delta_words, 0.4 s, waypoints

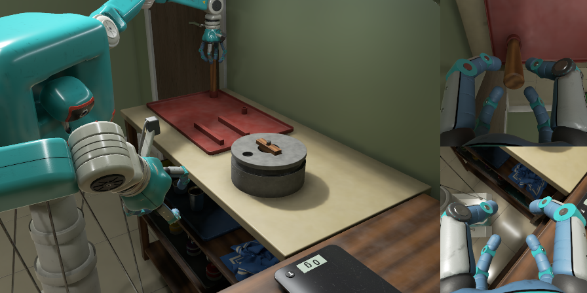R -101 381 586, 22 70 67, 52 50 -69, 53, tips 0 -33 123, 34 0 123, 0 33 123, -33 0 123. L -35 418 1653, -1 100 1, -27 1 -96, 43, tips 0 28 123, 29 0 123, 0 -28 123, -29 0 123. Base. Camera 1342, -1 44 90, 100 2 0

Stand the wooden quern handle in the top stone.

R right 0 open 1t500500500i500500499m500500500r500500499 L down 48 tipaway 0 open 1t500501500i500500500m500500500r500500500 B500500500
